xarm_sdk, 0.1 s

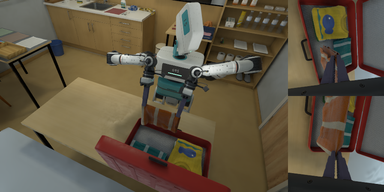R 473 -107 269, 50 7 -86, 86 -1 50, 7. L 477 107 270, 49 -9 -87, 87 -1 50, 7. Base. Camera 1106 120 968, -68 -25 -69, -37 93 3
right.set_servo_cartesian([473.4, -107.2, 268.5, 149.6, -3.9, 91.7])
right.set_gripper_position(43)
left.set_servo_cartesian([477.4, 107.2, 270.4, 150.2, 4.2, 87.1])
left.set_gripper_position(46)
base.move(0.0, 0.0, 0.0)

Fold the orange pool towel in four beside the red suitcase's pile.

right.set_servo_cartesian([487.6, -108.7, 267.5, 149.6, -3.9, 91.2])
right.set_gripper_position(30)
left.set_servo_cartesian([491.7, 105.6, 268.5, 150.3, 3.7, 86.6])
left.set_gripper_position(35)
